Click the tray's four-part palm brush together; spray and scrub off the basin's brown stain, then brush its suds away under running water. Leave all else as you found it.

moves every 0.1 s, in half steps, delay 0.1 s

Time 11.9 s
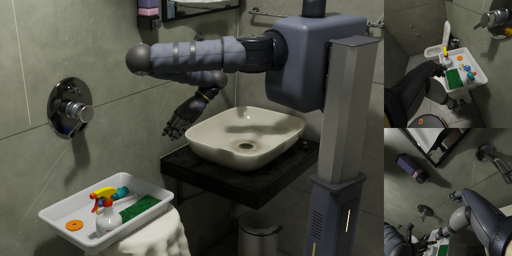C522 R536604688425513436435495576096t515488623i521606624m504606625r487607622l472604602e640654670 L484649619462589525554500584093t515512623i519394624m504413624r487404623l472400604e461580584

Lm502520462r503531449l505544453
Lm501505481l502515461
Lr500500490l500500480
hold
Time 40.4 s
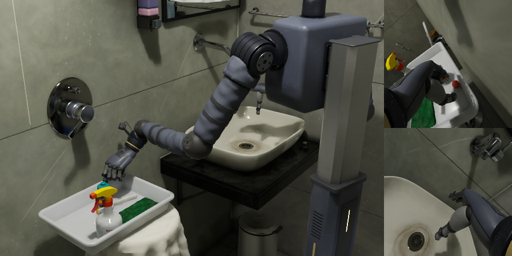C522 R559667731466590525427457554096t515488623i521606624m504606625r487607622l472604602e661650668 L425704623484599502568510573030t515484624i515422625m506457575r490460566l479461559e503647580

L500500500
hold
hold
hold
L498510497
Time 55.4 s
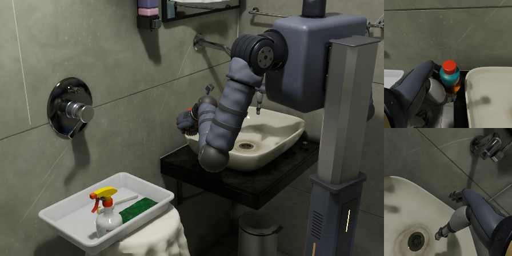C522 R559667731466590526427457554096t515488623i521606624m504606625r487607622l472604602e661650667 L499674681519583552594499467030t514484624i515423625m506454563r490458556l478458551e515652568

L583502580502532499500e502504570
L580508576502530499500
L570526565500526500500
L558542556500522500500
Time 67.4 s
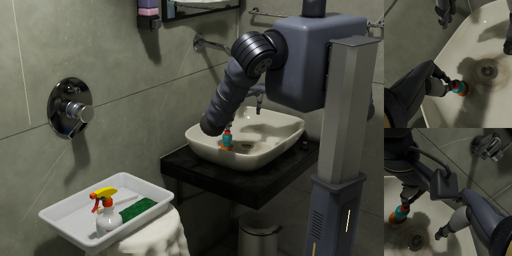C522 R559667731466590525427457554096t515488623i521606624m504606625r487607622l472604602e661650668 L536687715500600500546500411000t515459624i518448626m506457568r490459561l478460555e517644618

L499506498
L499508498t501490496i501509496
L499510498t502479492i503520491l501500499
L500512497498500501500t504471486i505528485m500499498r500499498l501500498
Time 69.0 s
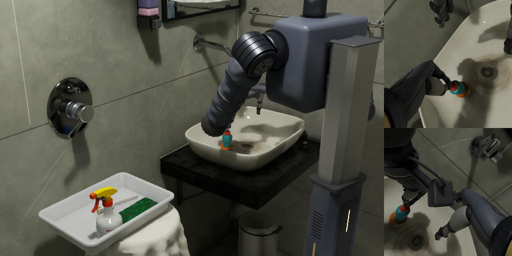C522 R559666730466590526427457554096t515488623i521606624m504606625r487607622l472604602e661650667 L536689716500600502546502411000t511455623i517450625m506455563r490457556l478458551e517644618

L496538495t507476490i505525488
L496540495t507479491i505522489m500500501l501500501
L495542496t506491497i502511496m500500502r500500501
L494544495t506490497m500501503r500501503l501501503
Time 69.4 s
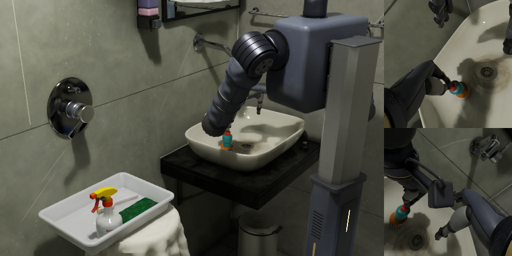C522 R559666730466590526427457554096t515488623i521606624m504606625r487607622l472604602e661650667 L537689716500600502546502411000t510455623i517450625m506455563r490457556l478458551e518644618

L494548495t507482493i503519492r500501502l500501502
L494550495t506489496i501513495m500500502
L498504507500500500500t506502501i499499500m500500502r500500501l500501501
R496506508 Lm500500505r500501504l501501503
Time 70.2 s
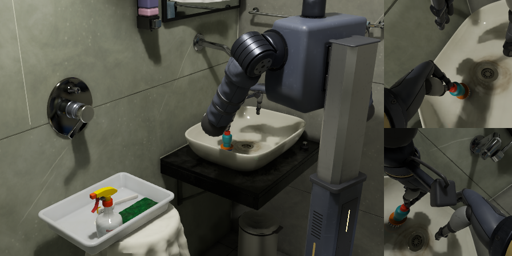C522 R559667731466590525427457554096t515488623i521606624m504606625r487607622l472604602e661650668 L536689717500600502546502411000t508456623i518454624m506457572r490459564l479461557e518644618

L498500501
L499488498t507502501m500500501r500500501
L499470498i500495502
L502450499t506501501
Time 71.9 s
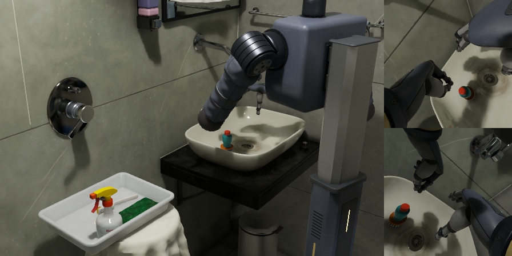C522 R559667731466590525427457554096t515488623i521606624m504606625r487607622l472604602e661650667 L536669717500600502546502411000t510457622i520451625m506456570r491459562l478460556e515641622

Lt502502500i500497501m500500501
Lt500514503i499480504m499502515r500503509l501501502
Lt498535504i501461503m498480543r499496534l503505518
Lt502545501i502456498m498456548r496465555l499486544
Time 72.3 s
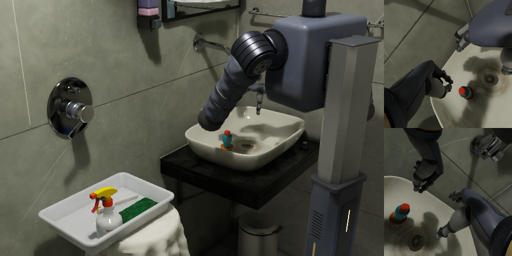C522 R559667731466590525427457554096t515488623i521606624m504606625r487607622l472604602e661650667 L536669717500600502546502411000t512461623i520442627m506458576r490461566l479461558e515641622

Lt503538498i503465495m499444534r499440545l492451546
Lt504521497m500462511r499446520l492436523
Lt501512497i500493498m500481500l494454500
Lt501505499m500490499r500488498l500481494
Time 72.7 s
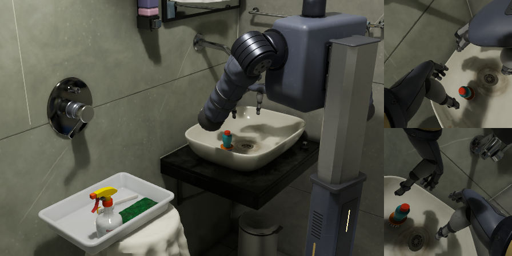C522 R559667731466590525427457554096t515488623i521606624m504606625r487607622l472604602e661650667 L536669717500600502546502411093t513508624i523395625m504404627r488408623l473418610e515641622

Lr499492499l501494497
Lm500496500l501497499
Rt504502501i500502499 Lt501500500i499501500r500497500
Rt531521502i501510496m500507499r500502499 Ll499498499
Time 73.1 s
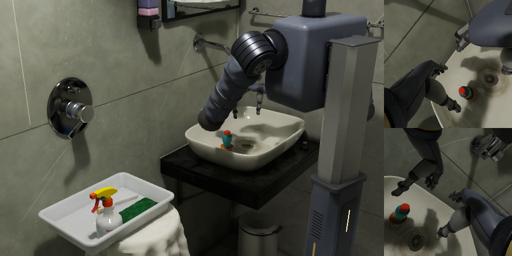C522 R559667731466590525427457554096t515488623i521606624m504606625r487607622l472604602e661650667 L536669717500600502546502411096t514513623i522394624m504394625r487394622l473398603e515641622

Rt555551491i503526485m500518496r499512496l498503498 Ll499498499
Rt553577470i505533478m500531489r497520491l494509493
Rt517586455i504526478m500531485r496531480l490517485
Rt488565462i503516484m501522486r496523483l491516485
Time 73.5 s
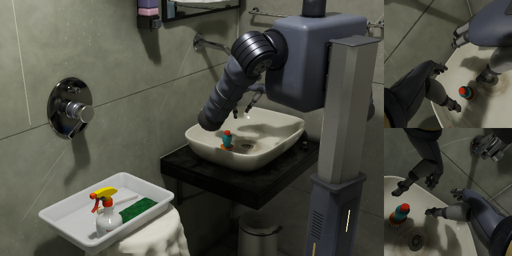C522 R559667731466590525427457554085t562522620i523623616m504620623r487615619l471605602e661650667 L536669717500600502546502411096t515512623i521395624m504394625r488393622l472396602e515641622

Rt479534480i501506493m501511491r498513489l494510489
Rt489510495m500506494r499502498l498502497
Rt494499505i501493507m500485511r500492507l499502498
Rt491491512i502485513m500427518r503452521l501481512
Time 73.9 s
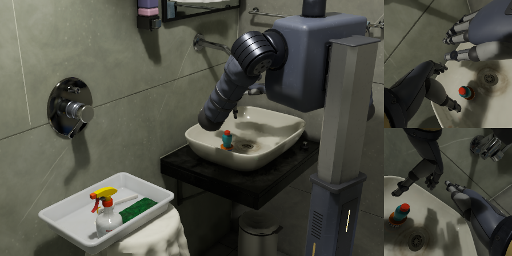C522 R559667731466590525427457554030t561600576i526641601m505649606r483642601l461620589e661650667 L536669717500600502546502411096t515512623i521395624m504394625r488393622l472395602e515641622

Rt484485515i503478516m501395482r506408499l510439511
Rt476483511i502482511m501419444r507412456l516420479
Rt483488506m501467448r505452441l512445452
Rt491493502i500498500m500496477r502489463l508483459
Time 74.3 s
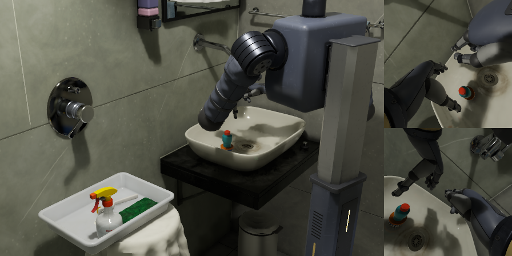C522 R559667731466590525427457554000t547588591i528618619m505553607r487563613l468573605e661650667 L536669717500600502546502411096t515512623i521395624m504394625r488393622l472395602e515641622

Rt497497500i500499500m500500493r500500488l503500484
Rt499498501i500501499m500501495r500501494l501501495
Rm500501496l500500497
Rt500499500
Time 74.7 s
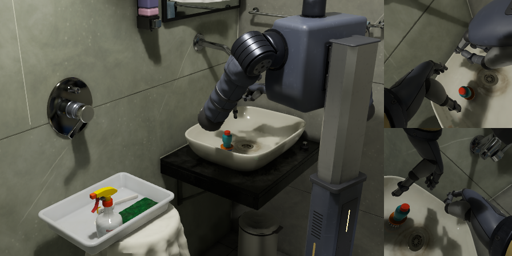C522 R559667731466590525427457554000t533579594i528607624m505539567r490537562l478537557e661650667 L536669717500600502546502411096t515512623i521395624m504394625r488393622l472395602e515641622

Rl500500499 L492500496500498500500t500499501i500501501m500501500r500501500l500501501
L470498482503492500500
L441494466506484498500t500497501i500503501m500504500r500503500l500502501
L410492452510476497500t500497501m500503500
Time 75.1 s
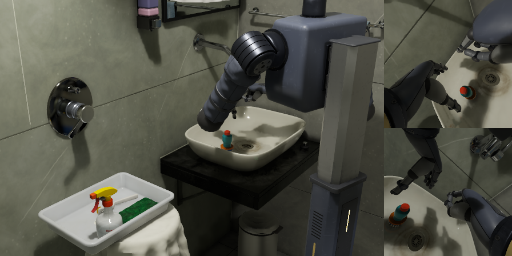C522 R559667731466590525427457554000t533578594i528607624m505540564r490538558l478537555e661650667 L534669715500600503548503412096t515512623i521395624m504394625r488394622l472396603e514641620

L392490440512470499500t500496501i500504501m500504500r500504500l500502501e451512427
L387490436513470501500t500494502i500503501m500501500e451506422
R501498494494504502500 L388490438514470499500t500499500i500501500m500501500r500501500e458504422
R501496477475514510500 L389490440513470498500t500498500i500501500m500501500r500503500l501503502e463500423
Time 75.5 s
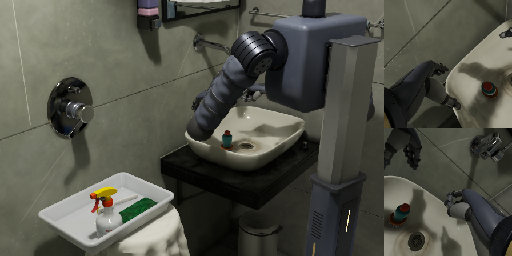C522 R559667731466590525427457554000t533578594i528607624m505540564r490538558l478537555e661650667 L515667705500599510563508422094t515508624i521399626m504398625r488398622l472398604e504644605

R501496460457522516500 L391490438512470499500t500492502i500504501m500503501r500505500l501504502e466496426
R499496454451524518500 L393490434513468501500t500497500i500504500m500505500l500499500e471494427
R499496454450526519500 L398494431514466499500r500505500l500501501e480494425
R500496453451526521500 L410498424514464499500i500501499m500504499l500502501e491496423
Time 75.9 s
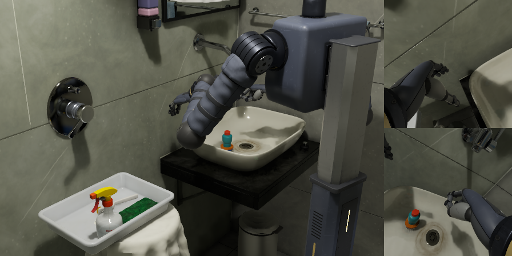C522 R559666725460591510438465570000t533578594i528607624m505540564r490538558l478537555e657653659 L491665692497598520578515440086t515502626i521402626m504400626r488402622l472402605e497643588

R501496454451526521500e484508455 L424500417516462501500t500499499i500503499m500505500r500503500l500504502e500498418
R500496453450526519500e503500473 L439506406517460503500t500496500e512500415
R502498452450524519500e513498481 L450510398518456504500t500496500i500503500m500503500r500502500l500504502e524502414
R502500452451524518500e516496478 L464516390518452504500t500497500i500503500e537502411
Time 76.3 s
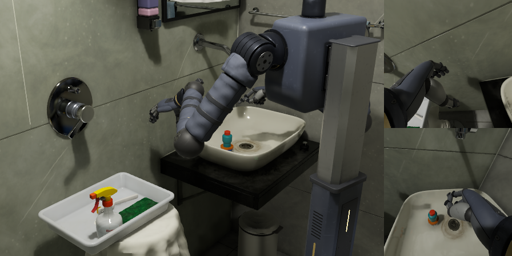C522 R558665712445581483460492591000t533578594i528607624m505540564r490538558l478537555e654655650 L471665672489594531593521469079t515501625i521407625m504407625r488407622l472404607e497642570

R500500453450526519500e516496474 L475520384521450505500t500492501i500505501m500503500r500502500l500503501e547502411
R500498453451526521500e518494474 L482522377521448505500t500497500i500502500m500502500
R501500450451524521500e522492472 L485524375521448505500t500496500i500503500r500503500l500502501
R501500450450524519500e523490471 L488524375521448505500t499503499i500499500m500501500r500501500
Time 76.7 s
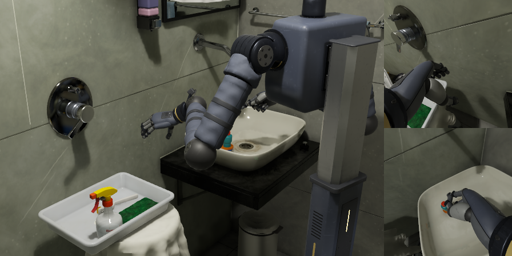C522 R558664701429563468477522595000t533578594i528607624m505540564r490538558l478537555e658654644 L464668647473588538596526508069t516495625i521411626m504410625r488409622l472408608e506642550

R501502450450526519500e521490465 L488526375521446505500t499500500i500501500r500502500l501502501
R501500450450526519500e524488465 L488526375520446503500t500494500i500504500m500503500
R499500451454524519500e523486464 L487526376520446503500t500497500i500502500m500503500r500503500l500502500
R499500458462520515500e520486470 L487526376521446505500t500496500i500502500
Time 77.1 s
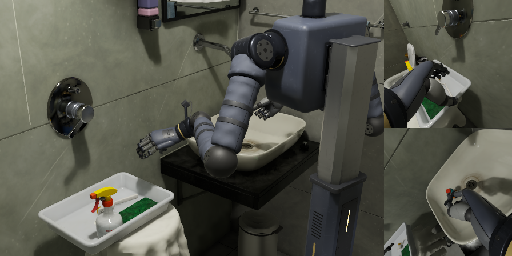C522 R558663690415538464489554584000t533578594i528607624m505540564r490538558l478537555e663652637 L461673620455581538584524548067t515494625i521413625m504411625r488411622l473410609e520640535

R501500467469516512500e518490477 L487526376521446505500t500501500r500501500
R500500480479510508500e511494485 L488524378520446503500t500498500i500502500m500501500r500502500l500501500
R500502490488504504500e503496488 L488524378520446503500t500501500i500501500r500501500l500502500
R499500496494502502500e499498491 L486526379521448505500t500497500i500502500m500501500r500502500
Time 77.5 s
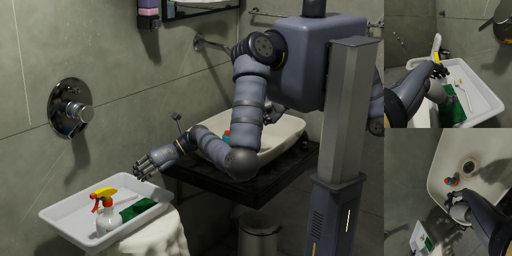C522 R558662683408522468493571570000t533578594i528607624m505540564r490538558l478537555e666649631 L457677593439574529558516580062t515491625i521415625m504413625r488413622l472412609e534637527

R500500497 L484526383519448506500t500501500i500501500l500502500
L480526391518452504500t500498500i500501500m500501500r500503500e557516518
L477528410514460502500t500492500i500504500m500503500r499504500l500502500e551526532
L474528450508476501500t500497500i500503500m500505500e527530540
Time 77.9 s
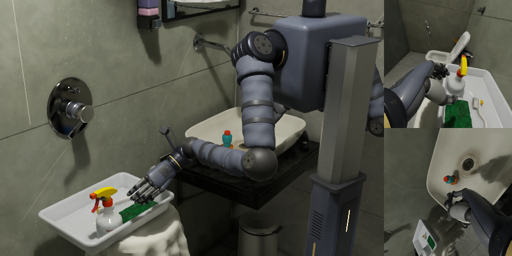C522 R557662682407520468493573568000t533578594i528607624m505540564r490538558l478537555e666649630 L454682570429568516528506596060t515490625i521417625m504414625r488415622l472415609e546637527

L472528486503490500500t500497500i500503500m500502500r500502500l500502500e507528540
L478522501t500501500i501500500m500502500l500501500e496520528
L485512503
R500500500 L494506502
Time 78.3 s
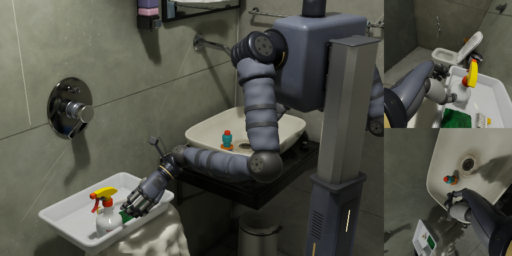C522 R557662682407520468493573568000t533578594i528607624m505540564r490538558l478537555e666649630 L448688560426567509513500599052t515486625i521420626m504418625r488419622l472417609e549642534

Lm500501500
L500500500i499500500
hold
hold
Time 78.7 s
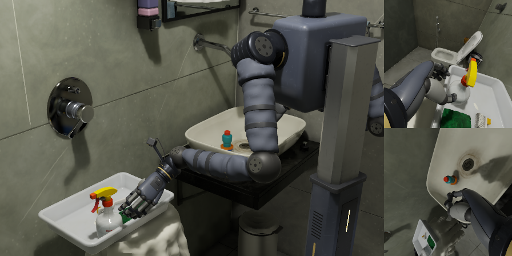C522 R557662682407520468493573568000t533578594i528607624m505540564r490538558l478537555e666649630 L447689560426567509513500599052t515486625i521419625m504419625r488419622l472417609e549643535

L487502502i500501500m500501500r500501500l500501500
L472504506500498500500i501500500m499500500r500502500l500502500
L460506507t500495499i500503500m500501500
L456506507502498499500t500498500m500502500r500502500l500502500
L459502508t500494500i500504500
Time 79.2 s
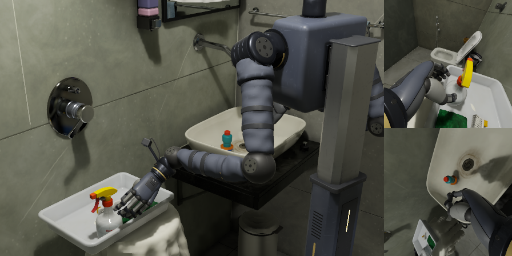C522 R557662682407520468493573568000t533578594i528607624m505540564r490538558l478537555e666649630 L442690561426567509512501599050t515485625i521420626m504420625r488420622l472419609e544645537

L465500506t500499500m500503500r500503500l500502500e467504509
L472498503t500496500i500503500m500501500l500502500e474502504
L481500501t500501500i500501500m500502500e484502505
L491500501e492500503
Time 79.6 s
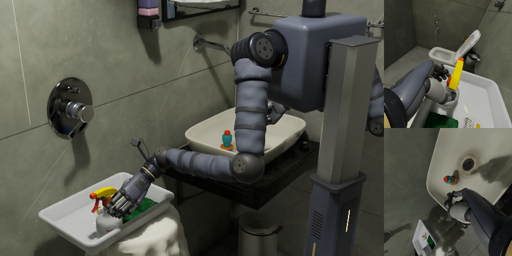C522 R557662682407520468493573568000t533578594i528607624m505540564r490538558l478537555e666649630 L434690562427567509512500599043t515481625i521424626m504423625r488423622l472421609e538646539

Li500499500e496500501
L500498500
Lt500497500i500503500m500503500r500503500l500503500
L500500500t500493499i500504500m500501500
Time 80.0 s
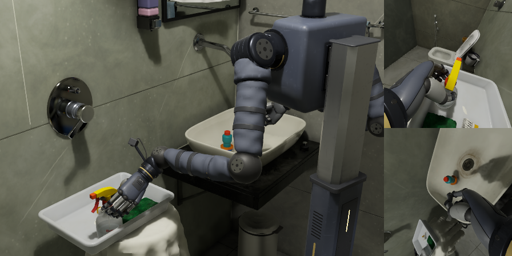C522 R557662682407520468493573568000t533578594i528607624m505540564r490538558l478537555e666649630 L433690562427567509512500599043t515482625i521424626m504424625r488424622l472422609e536646540

Lt500498500i500502500m500502500
hold
Lt500499500i500503500m500504500r500503500l500503500
Lt500496500m500501500
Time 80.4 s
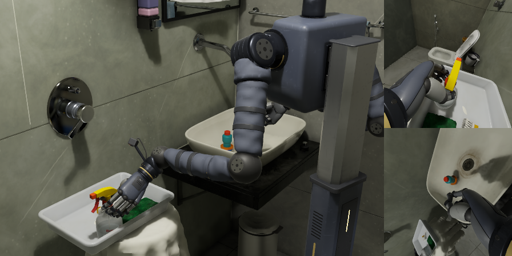C522 R557662682407520468493573568000t533578594i528607624m505540564r490538558l478537555e666649630 L433690562427567509512500599037t515479624i521427626m504427625r488427622l472425609e536646540

Lt501487497i500507498m500502499
Lt500498500i500502500m500501500
Lt501490498i500507499m500504500r500506500l501506500
Lt502479494i499514497m500507499
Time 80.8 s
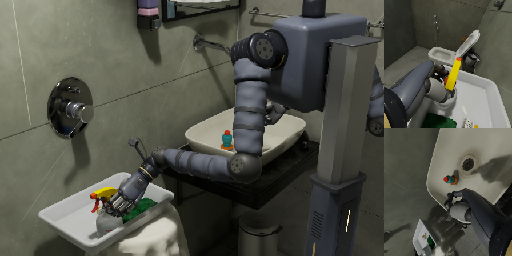C522 R557662682407520468493573568000t533578594i528607624m505540564r490538558l478537555e666649630 L433690562427567509512500599029t515474624i521430625m504429625r488430622l472427609e536646540

Lt503469488i499519494m500509497
hold
Lt504471488i499522493m500509497r500503500l500503500
hold
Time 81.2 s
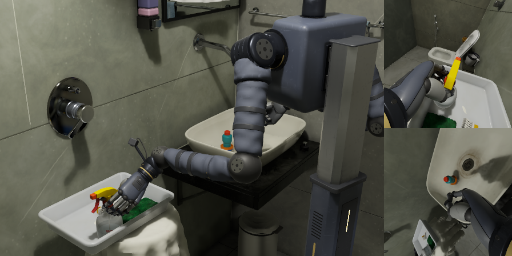C522 R557662682407520468493573568000t533578594i528607624m505540564r490538558l478537555e666649630 L433690563427567509512500599023t515470623i521431625m504432624r488435622l473433609e536646540

hold
hold
L500498500
L500486500
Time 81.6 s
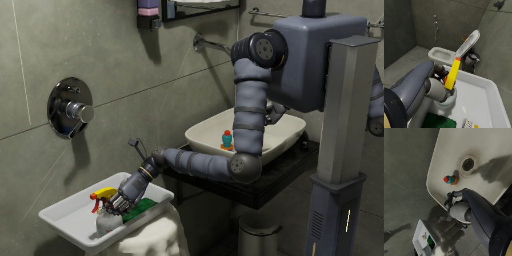C522 R557662682407520468493573568000t533578594i528607624m505540564r490538558l478537555e666649630 L433690562427567509512500599023t515470623i521431625m504433624r488438622l473435609e536646540

L500470500
L500446500
L502432499e495488484
L502434499e493488483
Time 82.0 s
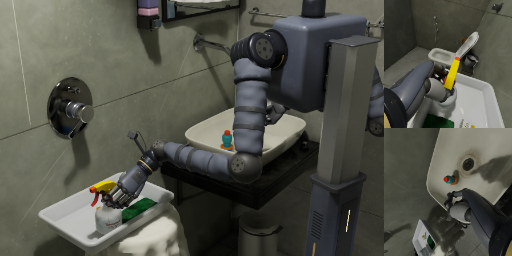C522 R557662682407520468493573568000t533578594i528607624m505540564r490538558l478537555e666649630 L433684562427567509512500599023t515470623i520431626m504433625r488438622l473436609e537646539

L500448500e492492489
L500464500e495496494
L500478500e498498497
L500490500e499498498
